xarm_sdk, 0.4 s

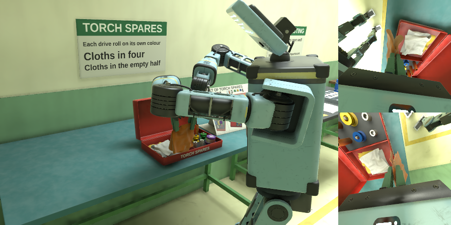R 353 -58 184, 12 5 -99, -81 58 -6, 9. L 404 14 193, -9 -24 -97, 83 -55 7, 3. Base. Camera 22 1104 665, 34 -88 -32, -93 -37 4
right.set_servo_cartesian([352.8, -58.5, 184.2, -176.3, 6.5, -125.4])
right.set_gripper_position(67)
left.set_servo_cartesian([404.1, 13.8, 193.1, 176.1, 14.4, 55.4])
left.set_gripper_position(26)
base.move(0.0, 0.0, 0.0)

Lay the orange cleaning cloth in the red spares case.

right.set_servo_cartesian([333.7, -46.5, 144.1, -180.1, 6.4, -125.9])
right.set_gripper_position(38)
left.set_servo_cartesian([384.7, 25.4, 156.8, 179.5, 14.5, 56.3])
left.set_gripper_position(0)
base.move(0.2, 0.0, 0.0)
